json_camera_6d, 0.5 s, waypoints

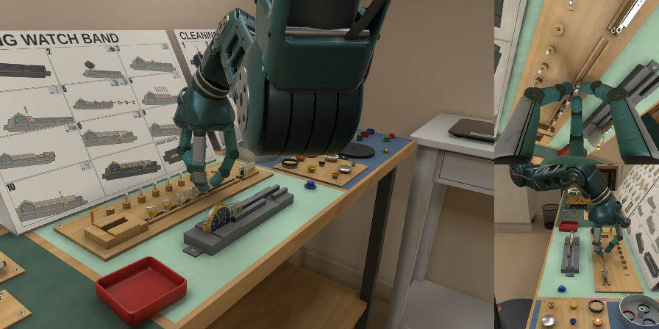R -71 25 669, -3 94 34, 80 23 -55, 16, tips 0 -16 153, 14 8 153, -14 8 153. Base. Camera 295, 3 -94 -35
{"arm": {"position": [-0.071, 0.025, 0.669], "rotation": [0.595, -0.258, 0.761, 0.803, 0.229, -0.551], "gripper": 0.016, "thumb": [0.000, -0.016, 0.153], "index": [0.014, 0.008, 0.153], "middle": [-0.014, 0.008, 0.153]}, "base": [0.000, 0.000, 0.000]}

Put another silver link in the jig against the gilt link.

{"arm": {"position": [-0.071, 0.027, 0.670], "rotation": [0.595, -0.258, 0.761, 0.803, 0.230, -0.550], "gripper": 0.005, "thumb": [0.000, -0.010, 0.153], "index": [0.009, 0.005, 0.153], "middle": [-0.009, 0.005, 0.153]}, "base": [0.000, 0.000, 0.000]}
